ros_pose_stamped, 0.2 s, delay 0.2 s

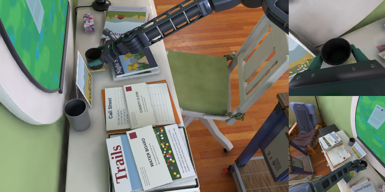R 1061 -590 59, 83 -22 -52, -26 -97 0, 83. Camera 933 286 897, -7 -59 -80, -99 12 0
pose: {position: {x: 1.0614, y: -0.5897, z: 0.0587}, orientation: {x: 0.863, y: -0.115, z: 0.488, w: 0.065}}
gripper: {position: 0.0829}

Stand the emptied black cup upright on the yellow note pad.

pose: {position: {x: 1.0509, y: -0.5866, z: 0.0683}, orientation: {x: 0.863, y: -0.115, z: 0.488, w: 0.064}}
gripper: {position: 0.0923}
